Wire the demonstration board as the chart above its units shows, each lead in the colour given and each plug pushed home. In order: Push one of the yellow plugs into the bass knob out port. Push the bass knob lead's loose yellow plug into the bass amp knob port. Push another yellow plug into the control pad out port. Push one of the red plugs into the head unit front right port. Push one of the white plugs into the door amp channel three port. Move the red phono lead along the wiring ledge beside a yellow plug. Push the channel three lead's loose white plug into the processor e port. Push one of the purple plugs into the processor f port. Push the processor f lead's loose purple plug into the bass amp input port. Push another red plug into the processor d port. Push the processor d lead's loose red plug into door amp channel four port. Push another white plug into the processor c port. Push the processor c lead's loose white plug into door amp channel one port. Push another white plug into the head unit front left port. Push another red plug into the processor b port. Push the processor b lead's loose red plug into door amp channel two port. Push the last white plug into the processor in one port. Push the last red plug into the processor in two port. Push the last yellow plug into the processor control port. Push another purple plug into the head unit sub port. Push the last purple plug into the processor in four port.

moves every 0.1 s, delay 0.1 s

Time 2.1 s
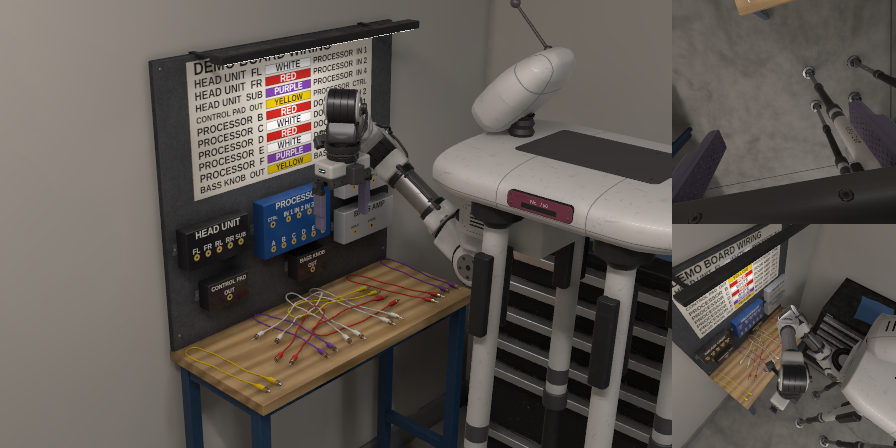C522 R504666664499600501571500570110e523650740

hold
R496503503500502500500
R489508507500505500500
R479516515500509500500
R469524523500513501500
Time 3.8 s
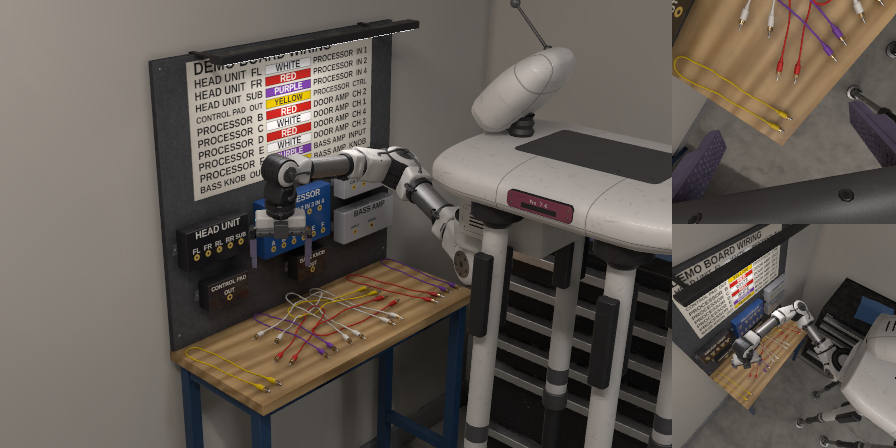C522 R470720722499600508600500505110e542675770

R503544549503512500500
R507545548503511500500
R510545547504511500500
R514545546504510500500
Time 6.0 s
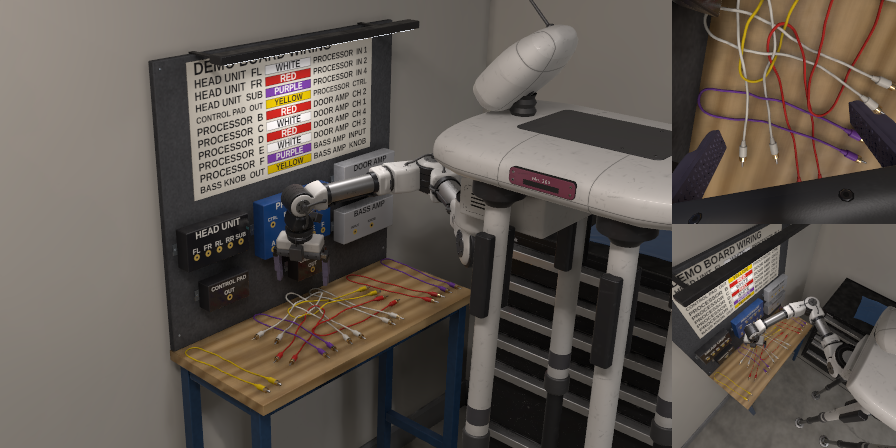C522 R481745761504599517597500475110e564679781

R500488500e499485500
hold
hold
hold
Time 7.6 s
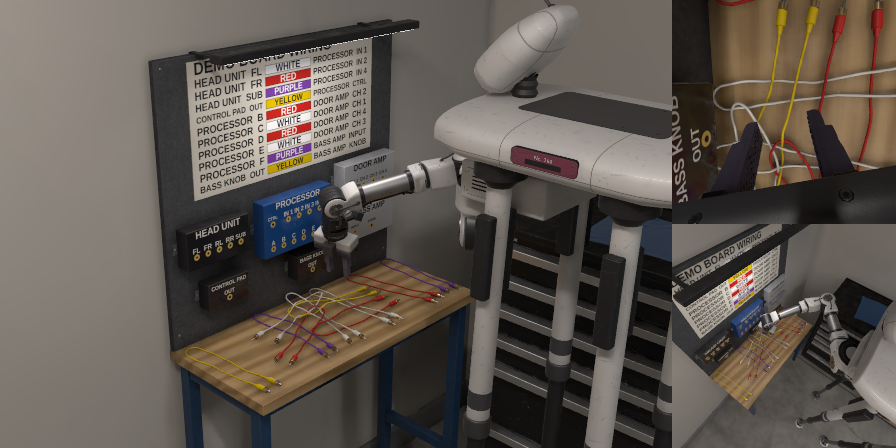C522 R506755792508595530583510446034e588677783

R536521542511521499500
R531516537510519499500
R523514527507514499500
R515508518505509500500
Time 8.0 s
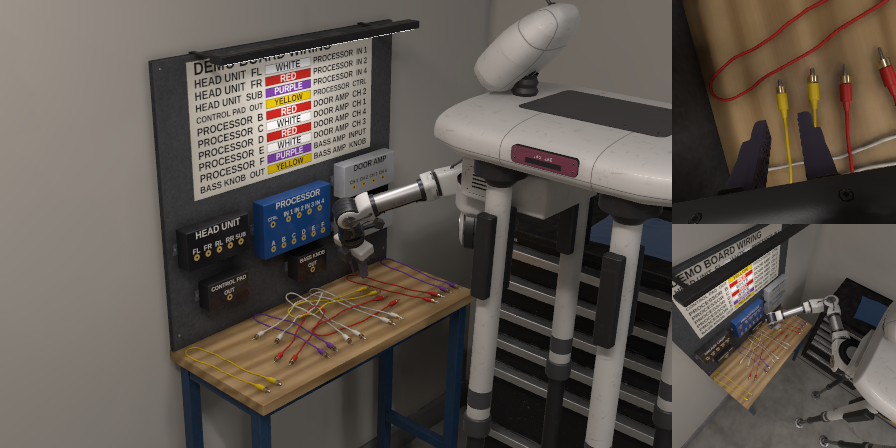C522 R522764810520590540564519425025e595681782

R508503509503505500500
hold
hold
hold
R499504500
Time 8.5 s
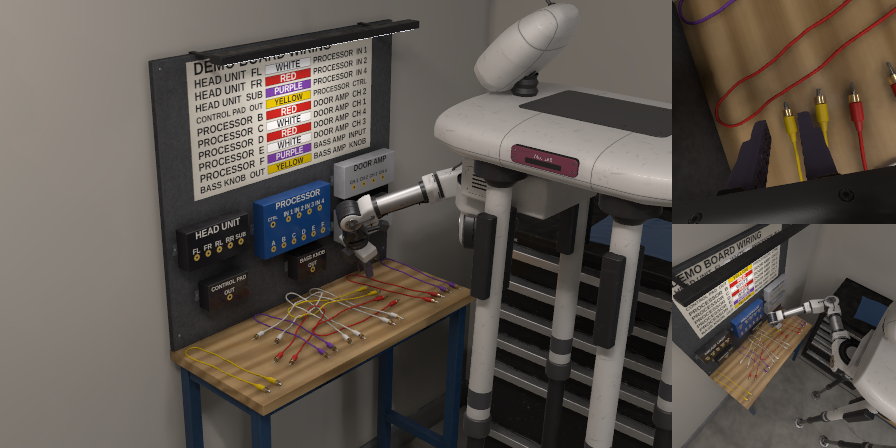C522 R524765812522588541560521423025e596682782

R499508500
R497513500
R496516500499499500500
R496516500e496513500
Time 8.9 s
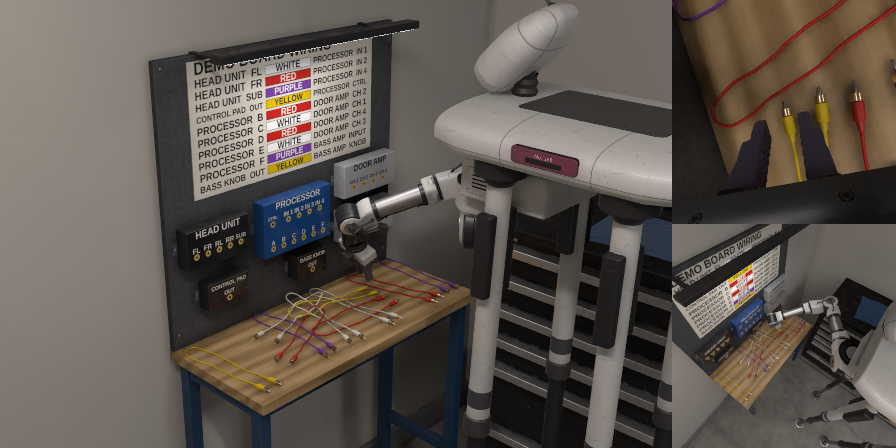C522 R523769812522589541560521423025e594685783

R497513501
R498511501
R498509501
R499509501
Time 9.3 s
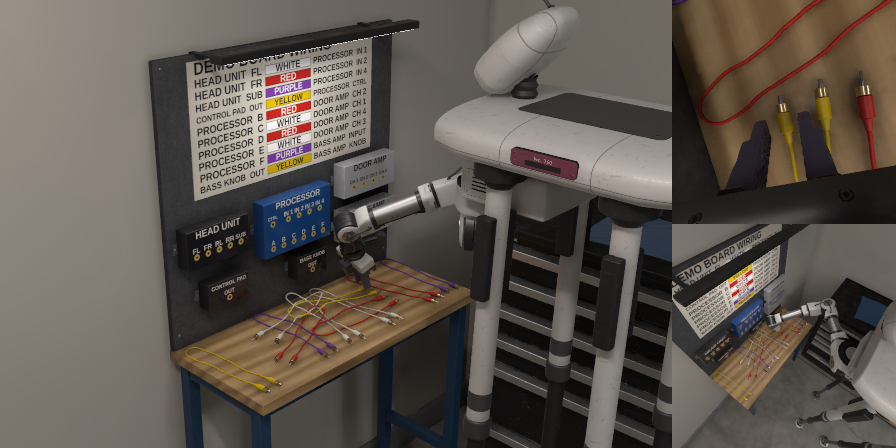C522 R522774813521589541561521424025e593688783

R499508502
hold
hold
R500500500
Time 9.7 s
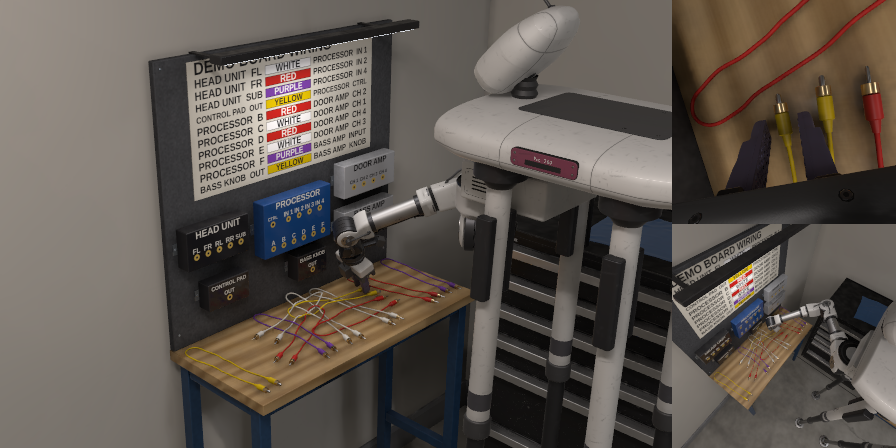C522 R521777813521589541561520423025e592689782

hold
hold
R500502500
R500503500
hold
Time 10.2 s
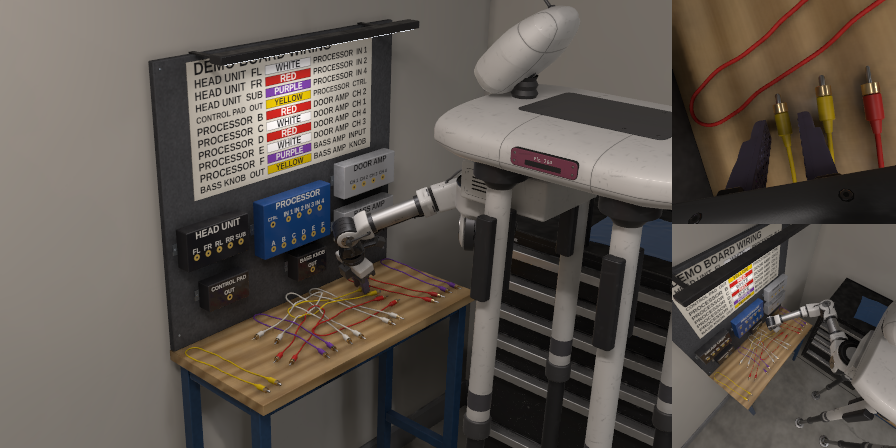C522 R521778813521589541561521424025e592690782

hold
hold
R500502500
R500503500
R500504500
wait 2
R501502501
R502500502500500500475
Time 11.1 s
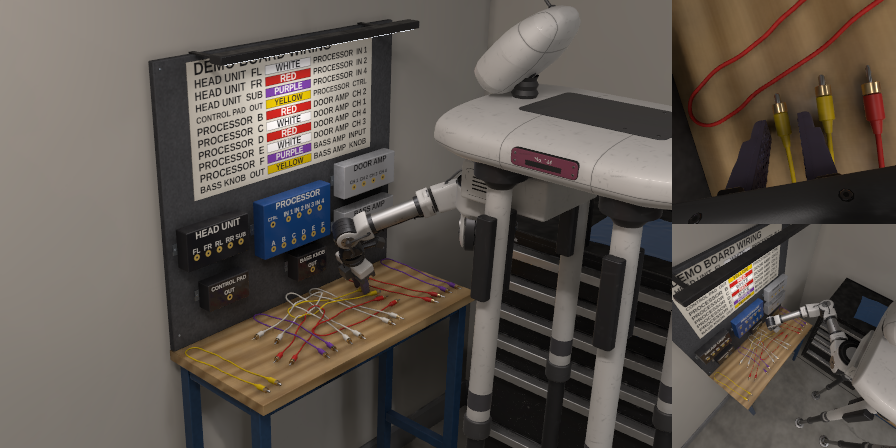C522 R521778813522589541561520424025e591690782

R502499502
hold
hold
hold
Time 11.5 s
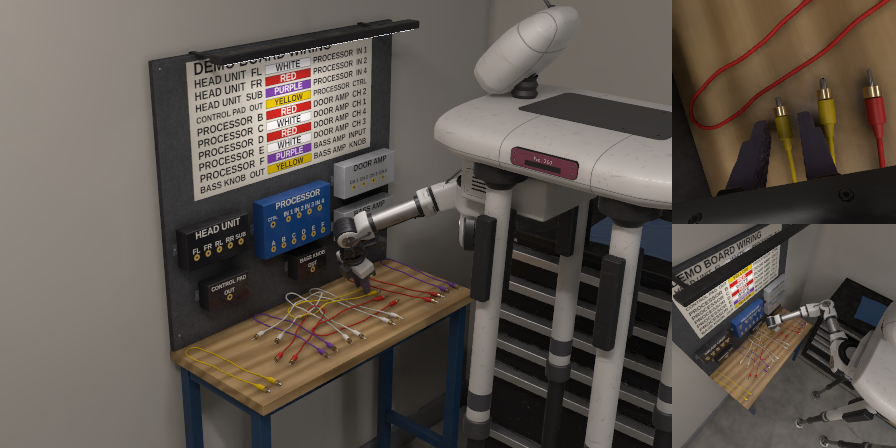C522 R522777814522589541561520424021e592690782

hold
R501499500
R502490498
R502479496500499500500
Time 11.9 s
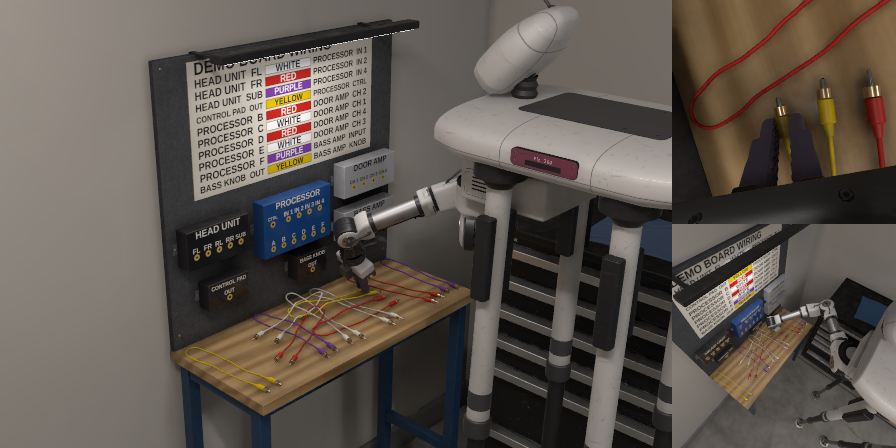C522 R522777814522589541561520424011e592690782

R501464491500493499500
R498453485499485498500
R493445479498473498500e517463496
R489446475497464496500
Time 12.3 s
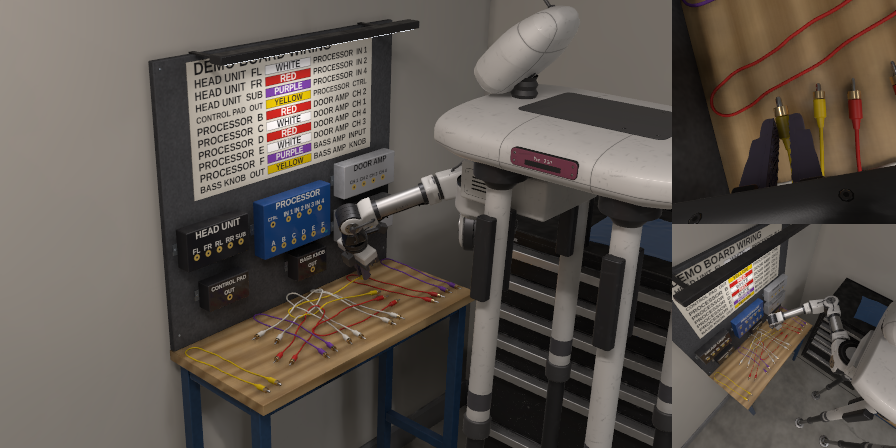C522 R522761809516589543572519434011e598676782

R485457475497460495500
R482470476498459495500
R478484479499458495500
R476494482500458495500
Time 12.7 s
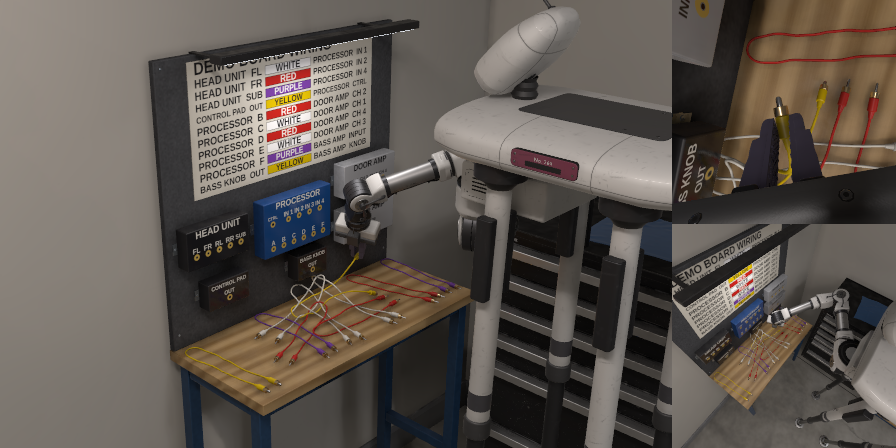C522 R516745800499590544597512477011e603666780

R474505484501458495500
R472515484501459496500
R472522485502462496500
R474525487502466497500
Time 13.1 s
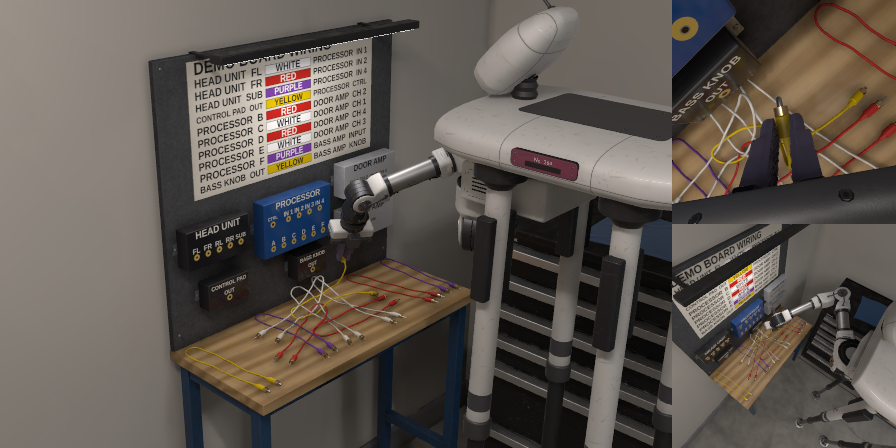C522 R505746793480590539593505536011e602663779

R480522489502474498500
R487516493501483499500
R494508496501491499500
R498502499
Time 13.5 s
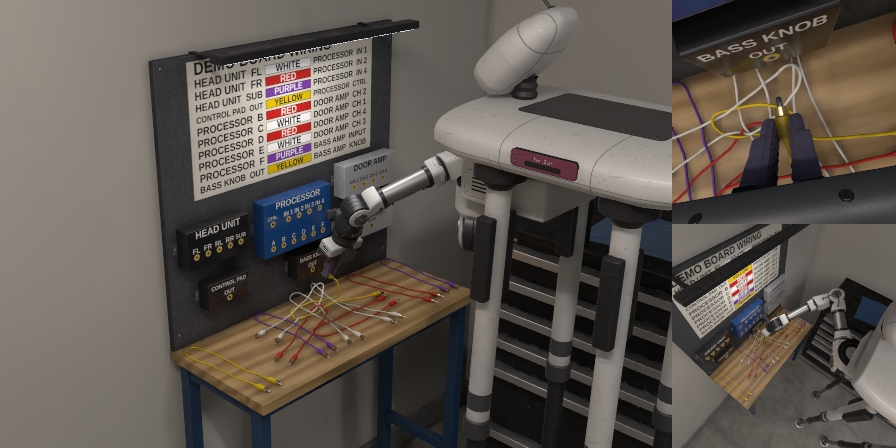C522 R497755788470590531572500569011e597667781

hold
R500500500
hold
R498500503
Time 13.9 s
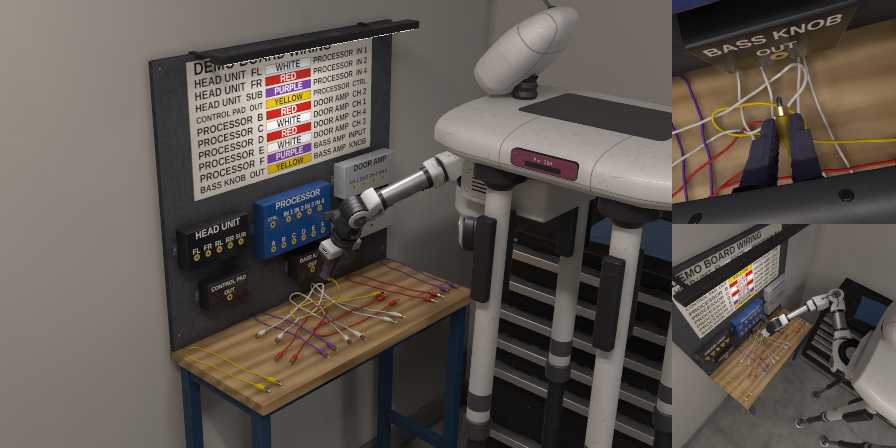C522 R496756788469590531570499571011e596667781

R497500507
R495500511e499505501
R494500514499500500500e498505501
R492500514
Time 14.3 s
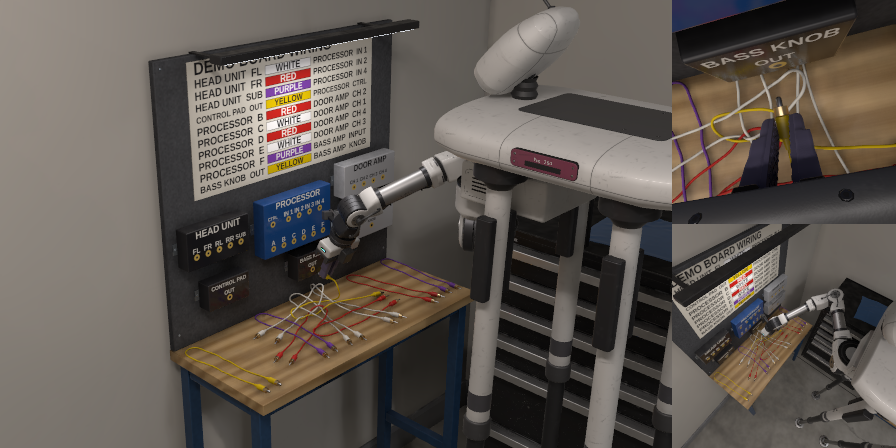C522 R495756791470590530570500571011e595669782

R491499512500500501500
R491499509501500501500
R492500508501500501500
R492500507501500501500
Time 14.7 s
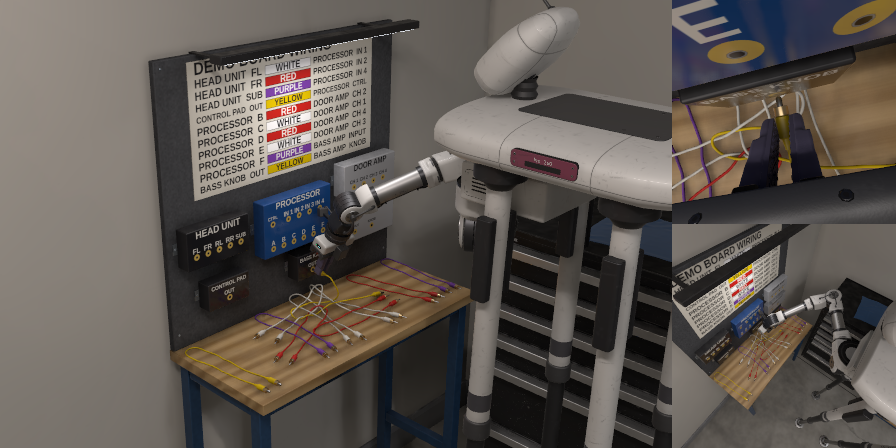C522 R491756795469590530570500571011e594669782

R492500508
R491500509501500502500
R492500508502500502500
hold
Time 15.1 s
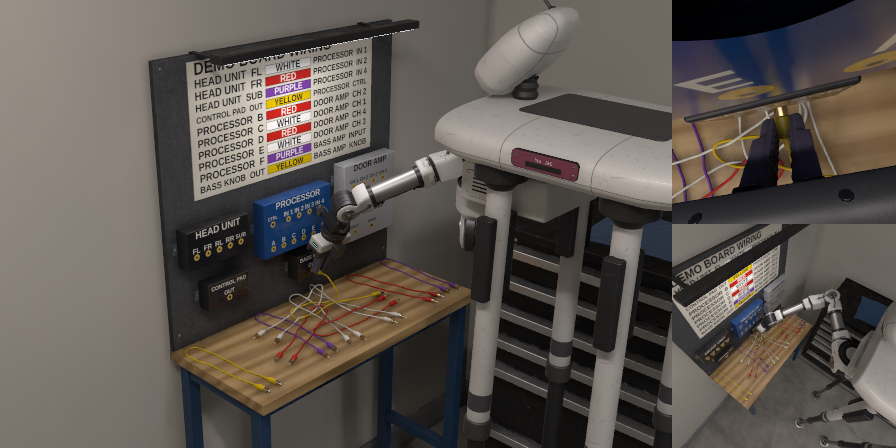C522 R490756797469590530570500571011e592670782

R492500508
hold
hold
R496500504
R500500501502500503515
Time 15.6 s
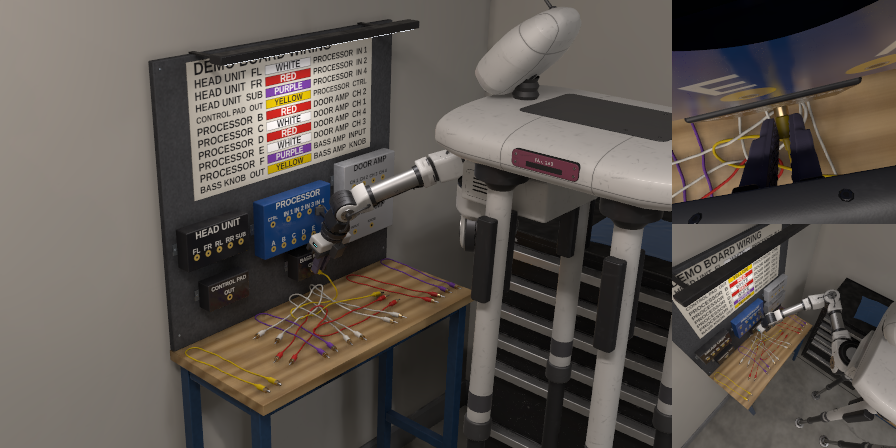C522 R490756797470591530570500571011e591670782

R500500500
R500500500
hold
hold
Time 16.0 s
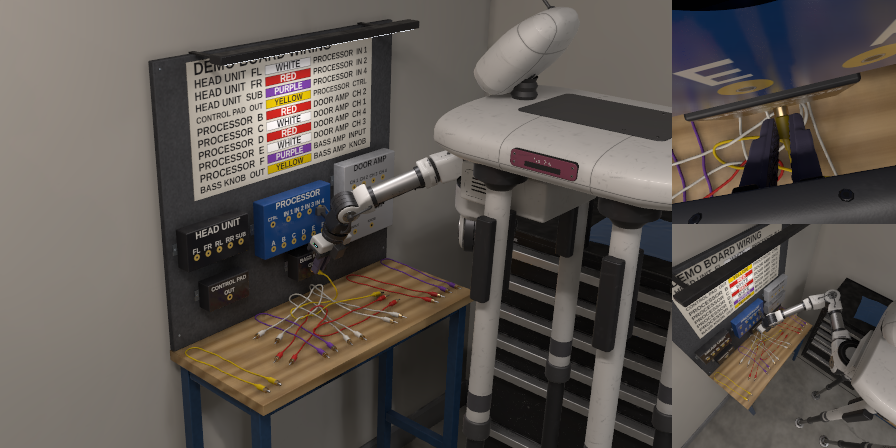C522 R490756797468590531570500571015e592670782

hold
R501499499
R503492497
R506482495500501500500
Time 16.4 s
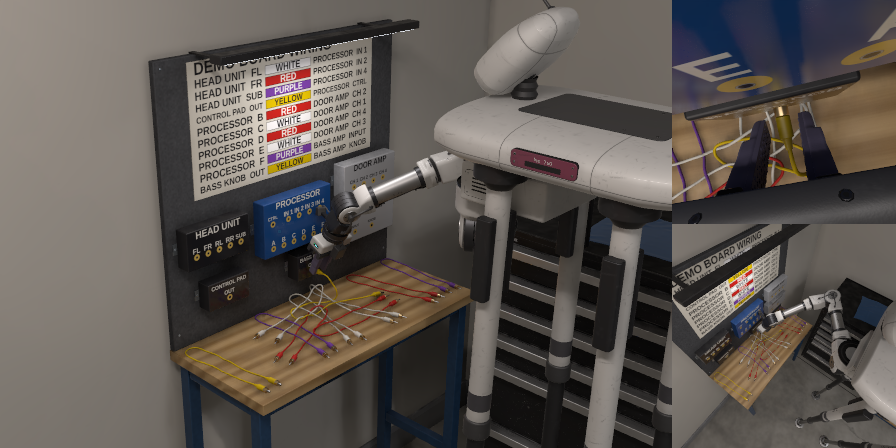C522 R490756797468589531570500571026e593670782

R516470494500507500500
R527463493500516499500
R540466496500529499500
R548477500499541499500
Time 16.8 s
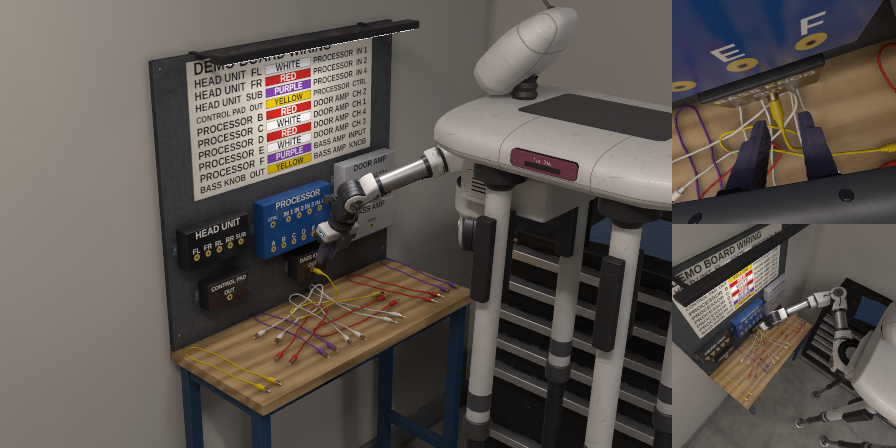C522 R496745795471589535578500563026e598661780

R547497506498548499500
R542516511498550499500e496510504
R537534516498551499500
R534545518499550499500
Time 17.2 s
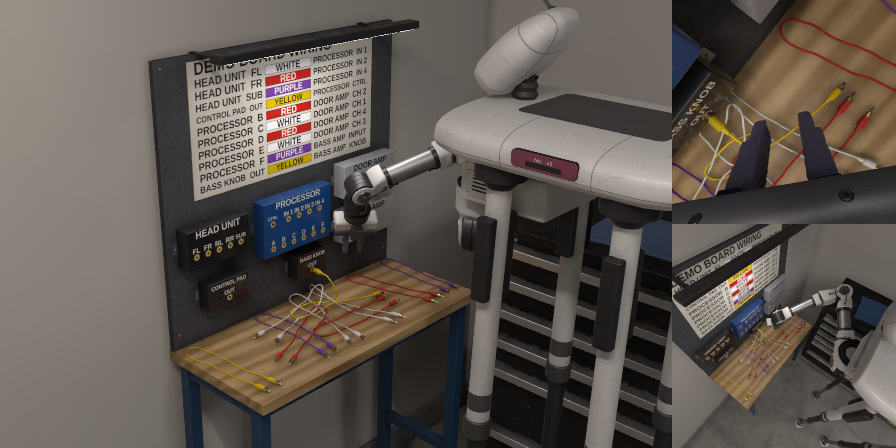C522 R515742797498590543600500504026e601658778

R529547517499545500500
R524543515500538500500
R517533511500527500500
R510523507500517500500
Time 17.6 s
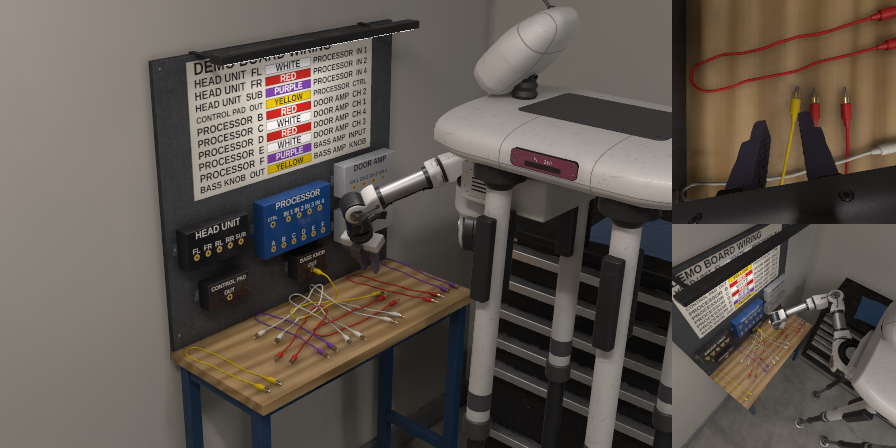C522 R528760804525591535582500442026e596671782

R505511503500509500500
hold
hold
hold
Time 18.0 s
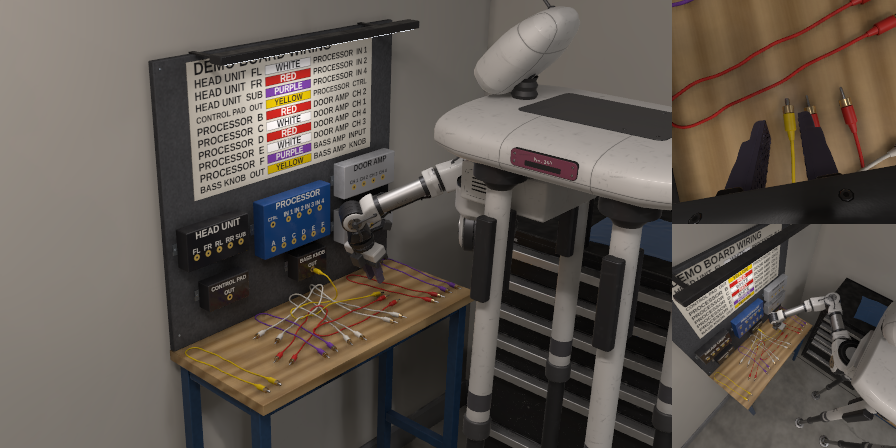C522 R531766805530591530571500429026e595676782

hold
R500504500500499500494
R501509500
R501515500500498500500
R501518501500498500500
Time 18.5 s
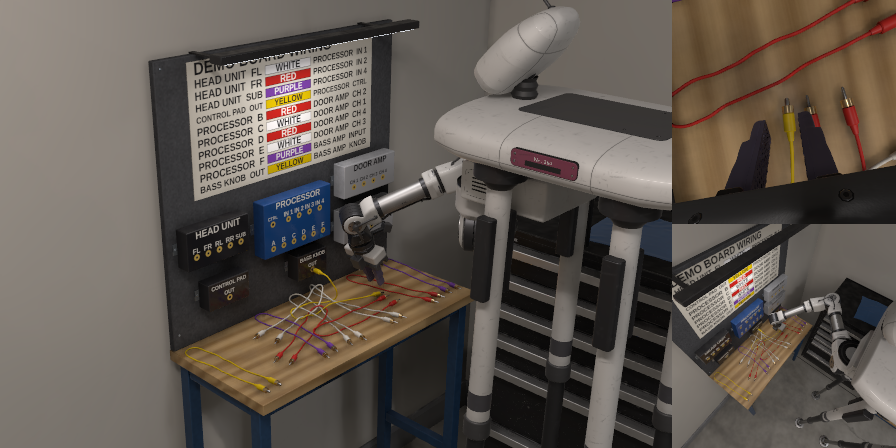C522 R531769805530591530572500430021e595676782

R500517501500498500500e501514501
R500514500500498500500e501512500
R500512500e500507501
R500511500
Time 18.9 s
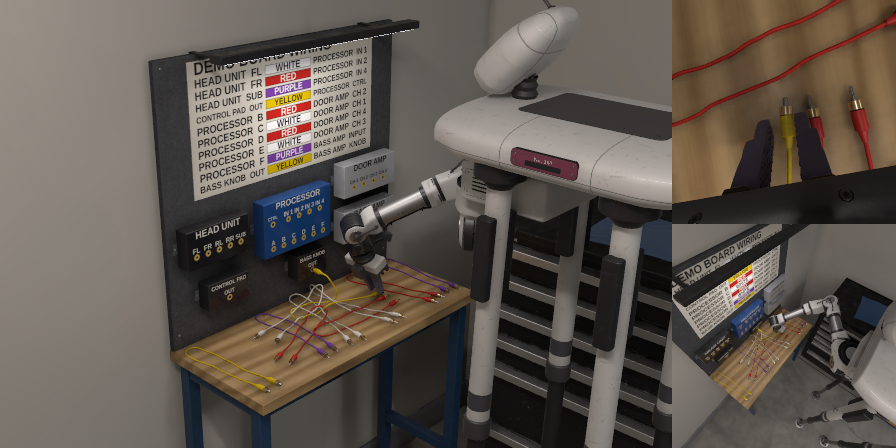C522 R531776805529591531574500432020e595681783

R500509500
R500508500
R500505500
hold
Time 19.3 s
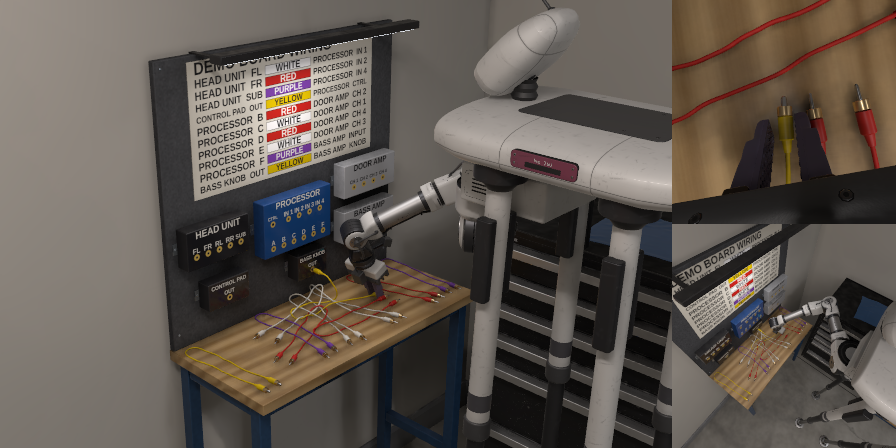C522 R531779805529591531574500432020e594683783

hold
R500501500
R500500500499500501480
hold
R500500500500500500500
hold
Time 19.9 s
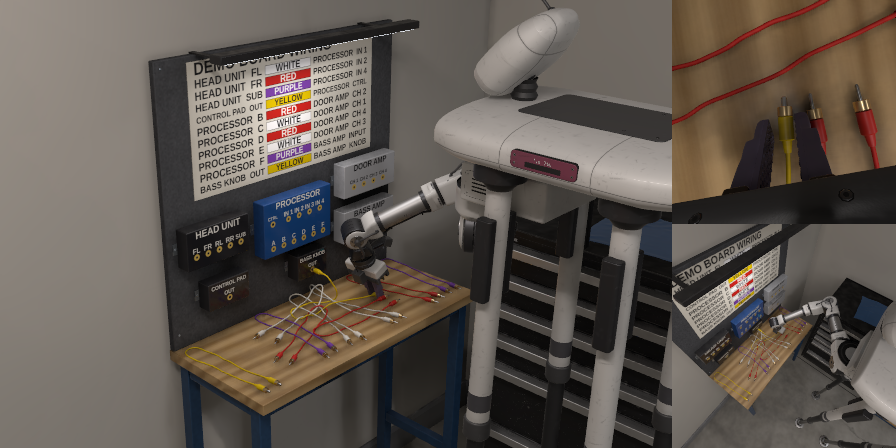C522 R531779806528591531574500432020e595683783

hold
hold
hold
hold
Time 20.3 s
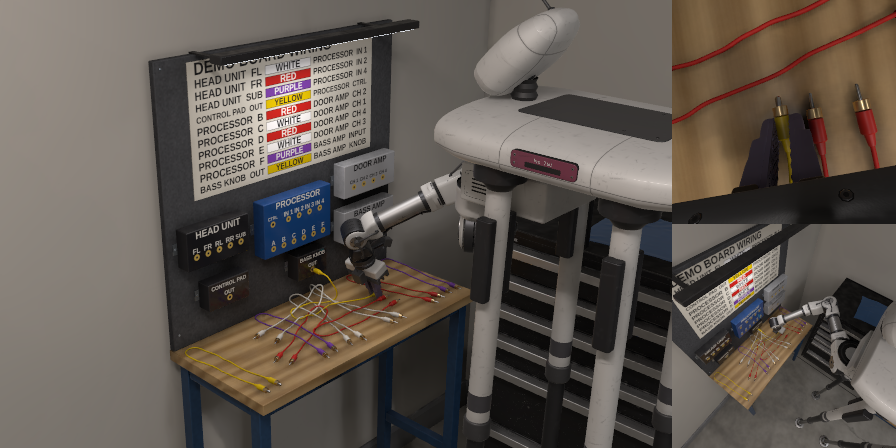C522 R531779805528591531574500432011e594683783

hold
R500490500
R501478501
R505464507
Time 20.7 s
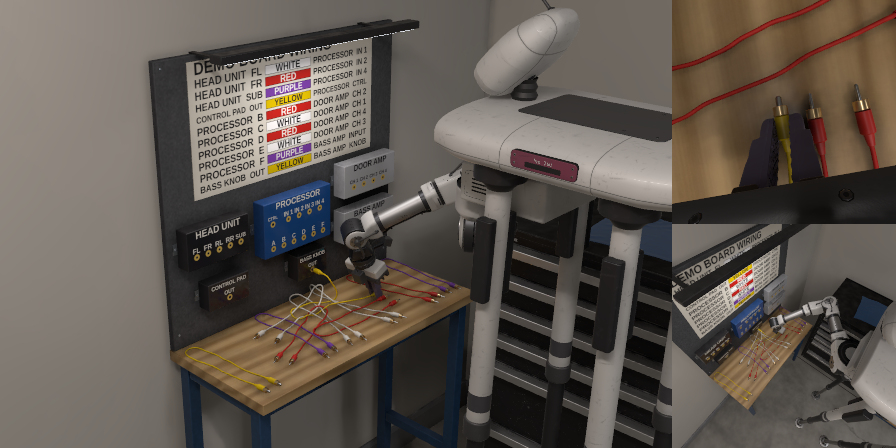C522 R531777805528591531574500432011e595682783

R510453513500499500500
R513444513500493500500
R511439507500485500500e528460488
R504438495501474499500e528460485
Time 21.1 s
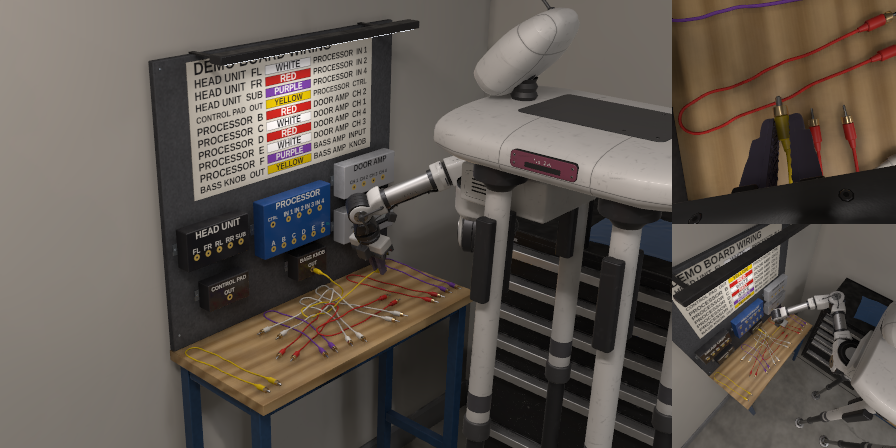C522 R535756810526591533578500438011e604666779

R496439486502465499500
R490439488502463499500e531474482
R488441499501464500500e530488484
R488460516501463500500e527499488
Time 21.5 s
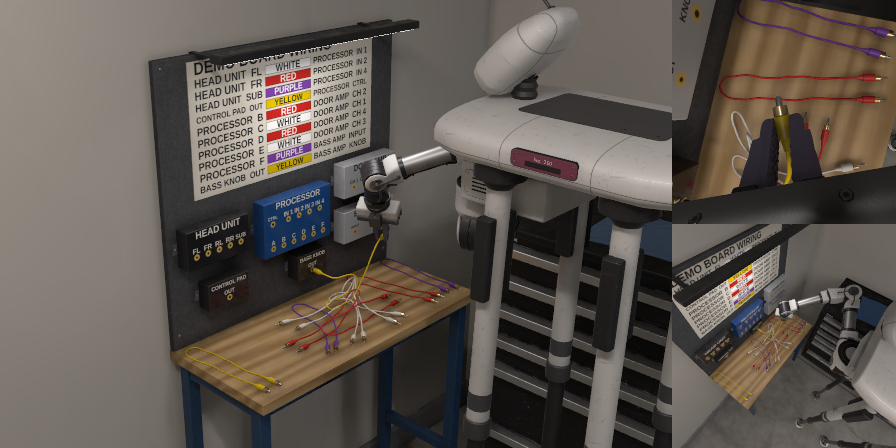C522 R533733806511590543597500475011e614655773

R490483528502460501500
R498510536502459501500
R509530539502460501500
R515540536502465501500e526531492
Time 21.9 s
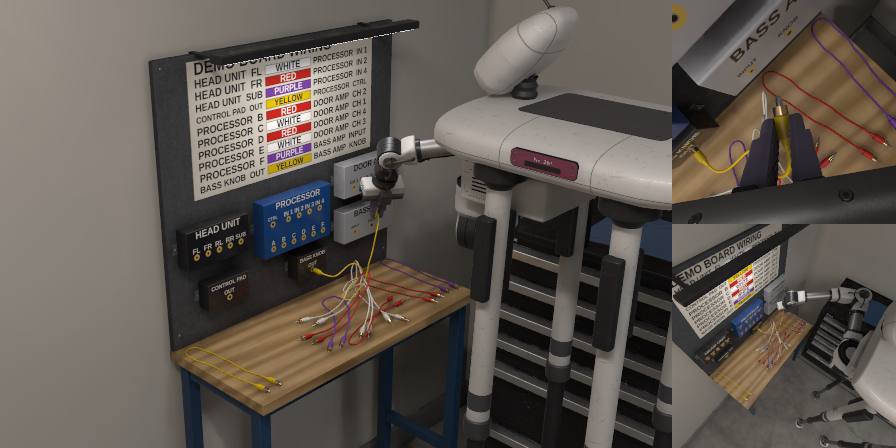C522 R530724816486589543595500531011e625658769

R517540530502472502500e519526493
R514531522501480501500e512523496
R510521514500487500500e506518499
R505511506500494500500
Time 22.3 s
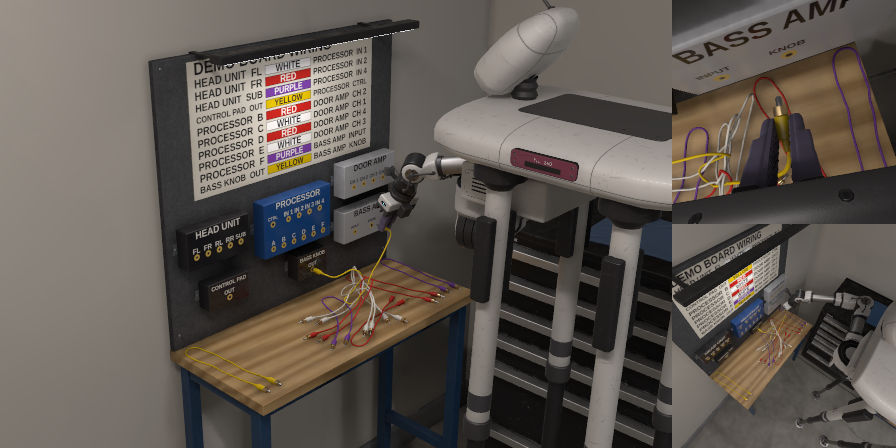C522 R536739828468588535574501567011e634670766

R502504502501498500500
R501501500
hold
hold
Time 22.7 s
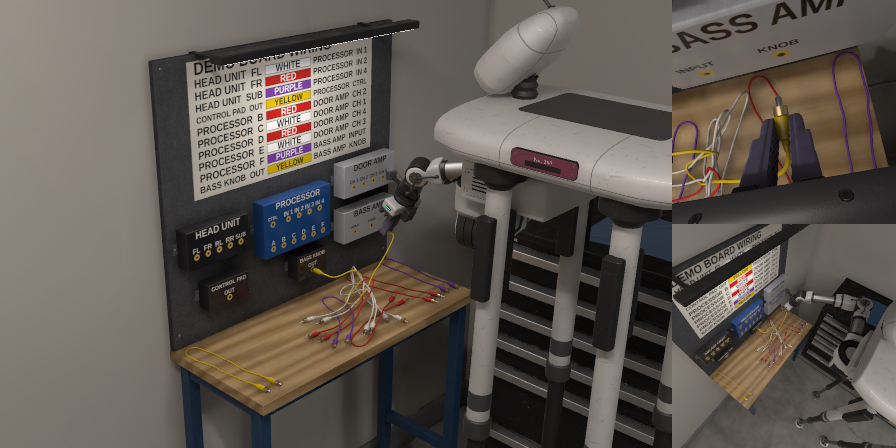C522 R538742830466588533570500571011e634672766

R499500503
R497500507
R495500511
R494500514
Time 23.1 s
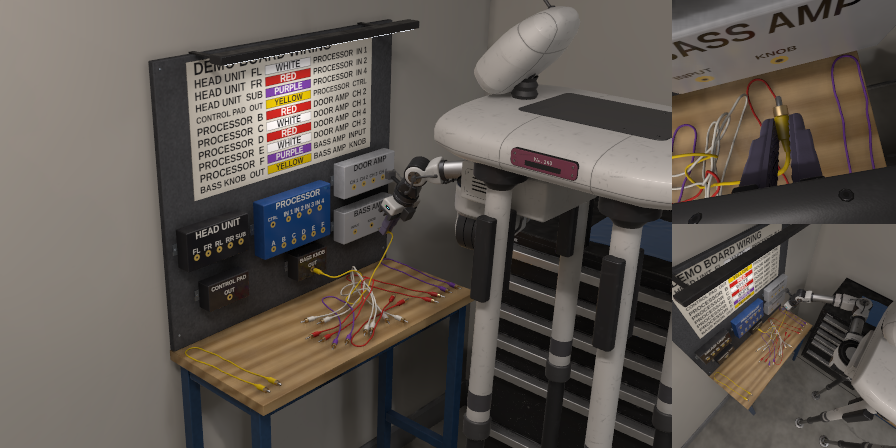C522 R537742832466588533570500571011e633672767

R493499514
R492499512
R492500509501500501500
R492500508
